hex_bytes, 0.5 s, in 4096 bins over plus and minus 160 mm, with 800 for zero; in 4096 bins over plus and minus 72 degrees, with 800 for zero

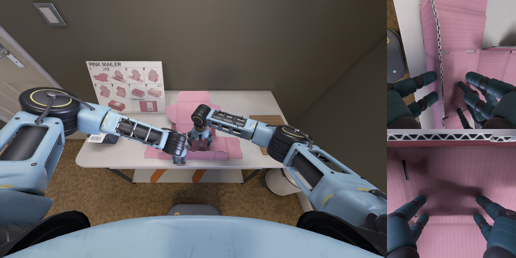R 33 621 350, 0 100 0, -100 0 0, 82, tips 19 -50 131, 19 49 131, -19 49 131, -19 -50 131. L -62 582 287, 0 93 38, 0 -38 93, 39, tips 19 27 112, 19 -28 112, -19 -28 112, -19 27 111. Base. Head 0 55. Camera 637, 0 82 57, 100 0 0

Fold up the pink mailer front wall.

8058007FD80080080044380080080080080180F80080781280080A80C7F58F19A387E7F3801A9D800800800800800800800800800800800800800800800800800
